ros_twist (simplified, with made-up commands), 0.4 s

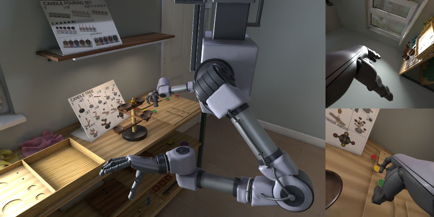R 404 -635 106, 1 -1 -100, 74 -67 1, 26, tips 16 18 109, 23 74 111, 5 44 73, -11 40 65, -27 38 59. L 314 365 310, 59 53 -61, -77 13 -62, 96, tips 15 12 123, 26 -105 124, 5 -106 125, -16 -106 122, -40 -102 103. Base. Camera 91 900 851, 14 -89 -44, -99 -16 1

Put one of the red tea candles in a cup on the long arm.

right_twist: {linear: {x: -0.002, y: -0.096, z: -0.069}, angular: {x: 0.00, y: -0.01, z: -0.10}}
right_gripper: {position: 0.028}
right_thumb: {thumb_x: -0.001, thumb_y: -0.003, thumb_z: -0.003}
right_index: {index_x: -0.001, index_y: 0.002, index_z: -0.003}
right_middle: {middle_x: 0.000, middle_y: 0.000, middle_z: 0.000}
right_ring: {ring_x: 0.000, ring_y: 0.000, ring_z: 0.003}
right_little: {little_x: 0.001, little_y: 0.000, little_z: 0.002}
left_twist: {linear: {x: 0.000, y: 0.000, z: 0.000}, angular: {x: 0.00, y: 0.00, z: 0.00}}
left_gripper: {position: 0.096}
left_thumb: {thumb_x: 0.000, thumb_y: 0.000, thumb_z: 0.000}
left_index: {index_x: 0.000, index_y: 0.000, index_z: 0.000}
left_middle: {middle_x: 0.000, middle_y: 0.000, middle_z: 0.000}
left_ring: {ring_x: 0.000, ring_y: 0.000, ring_z: 0.000}
left_little: {little_x: 0.000, little_y: 0.000, little_z: 0.000}
cmd_vel: {linear: {x: 0.000, y: 0.000}, angular: {z: 0.000}}
